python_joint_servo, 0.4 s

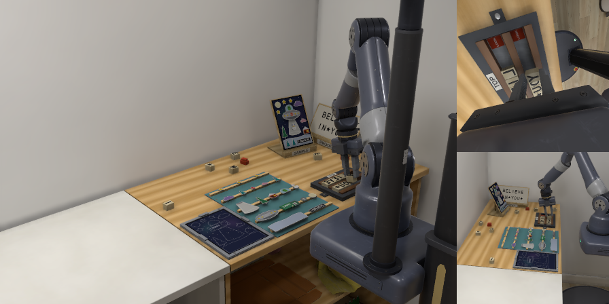R joints 36 46 93 -10 52 -120, 367 -257 55, -22 0 -98, -98 -1 22, 28. Torso joints 516. Base. Camera -676 1090 844, 72 -57 -39, -62 -78 -1
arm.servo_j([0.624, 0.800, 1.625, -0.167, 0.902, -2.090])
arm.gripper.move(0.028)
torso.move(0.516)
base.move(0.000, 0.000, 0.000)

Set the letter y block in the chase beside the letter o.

arm.servo_j([0.620, 0.823, 1.617, -0.167, 0.883, -2.074])
arm.gripper.move(0.021)
